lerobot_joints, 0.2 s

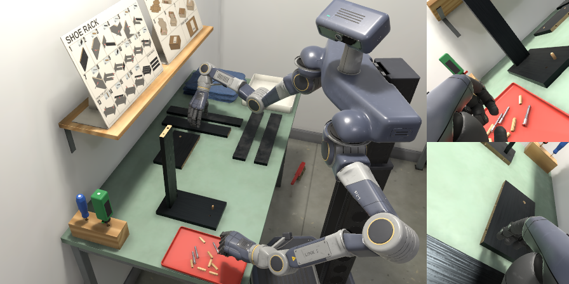R joints 48 52 -9 44 44 -105 -100, 488 -462 68, 0 1 -100, 41 91 1, 92, tips 15 -7 124, 21 100 126, 4 100 125, -13 101 122, -27 100 105. L joints 91 85 -138 99 24 27 36, 403 288 74, 35 -30 -89, -68 57 -46, 7, tips 18 -31 106, 18 -63 108, 6 -43 74, -10 -40 66, -21 -39 60. Torso joints 607. Base. Camera 475 1017 1093, -2 -79 -62, -100 3 0
{"right_j1.pos": 47.6, "right_j2.pos": 52.0, "right_j3.pos": -8.9, "right_j4.pos": 44.0, "right_j5.pos": 43.9, "right_j6.pos": -104.8, "right_j7.pos": -100.3, "right_grip.pos": 96, "right_thumb_x.pos": 14.8, "right_thumb_y.pos": -7.0, "right_thumb_z.pos": 124.4, "right_index_x.pos": 21.4, "right_index_y.pos": 100.2, "right_index_z.pos": 125.6, "right_middle_x.pos": 3.9, "right_middle_y.pos": 100.3, "right_middle_z.pos": 125.1, "right_ring_x.pos": -12.7, "right_ring_y.pos": 100.5, "right_ring_z.pos": 121.9, "right_little_x.pos": -27.5, "right_little_y.pos": 99.6, "right_little_z.pos": 104.9, "left_j1.pos": 90.6, "left_j2.pos": 85.2, "left_j3.pos": -137.7, "left_j4.pos": 99.4, "left_j5.pos": 24.0, "left_j6.pos": 26.7, "left_j7.pos": 35.7, "left_grip.pos": 8, "left_thumb_x.pos": 17.6, "left_thumb_y.pos": -30.7, "left_thumb_z.pos": 106.4, "left_index_x.pos": 18.0, "left_index_y.pos": -62.9, "left_index_z.pos": 108.0, "left_middle_x.pos": 6.5, "left_middle_y.pos": -43.5, "left_middle_z.pos": 74.1, "left_ring_x.pos": -9.8, "left_ring_y.pos": -40.4, "left_ring_z.pos": 65.7, "left_little_x.pos": -21.1, "left_little_y.pos": -39.0, "left_little_z.pos": 59.6, "t1.pos": 606.7, "forward.pos": 0.0, "left.pos": 0.0, "turn_left.pos": 0.0}

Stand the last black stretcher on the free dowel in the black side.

{"right_j1.pos": 47.9, "right_j2.pos": 56.0, "right_j3.pos": -10.0, "right_j4.pos": 35.9, "right_j5.pos": 43.4, "right_j6.pos": -103.7, "right_j7.pos": -106.7, "right_grip.pos": 96, "right_thumb_x.pos": 14.9, "right_thumb_y.pos": -7.0, "right_thumb_z.pos": 124.3, "right_index_x.pos": 21.3, "right_index_y.pos": 99.7, "right_index_z.pos": 125.2, "right_middle_x.pos": 3.9, "right_middle_y.pos": 100.1, "right_middle_z.pos": 124.9, "right_ring_x.pos": -12.6, "right_ring_y.pos": 100.8, "right_ring_z.pos": 121.7, "right_little_x.pos": -27.5, "right_little_y.pos": 100.2, "right_little_z.pos": 104.5, "left_j1.pos": 90.6, "left_j2.pos": 85.2, "left_j3.pos": -137.7, "left_j4.pos": 99.4, "left_j5.pos": 24.0, "left_j6.pos": 26.7, "left_j7.pos": 35.8, "left_grip.pos": 8, "left_thumb_x.pos": 17.6, "left_thumb_y.pos": -30.8, "left_thumb_z.pos": 106.4, "left_index_x.pos": 18.1, "left_index_y.pos": -62.7, "left_index_z.pos": 107.9, "left_middle_x.pos": 6.4, "left_middle_y.pos": -43.7, "left_middle_z.pos": 73.6, "left_ring_x.pos": -9.9, "left_ring_y.pos": -40.4, "left_ring_z.pos": 65.0, "left_little_x.pos": -20.8, "left_little_y.pos": -39.0, "left_little_z.pos": 59.8, "t1.pos": 606.6, "forward.pos": 0.0, "left.pos": 0.3, "turn_left.pos": 0.0}
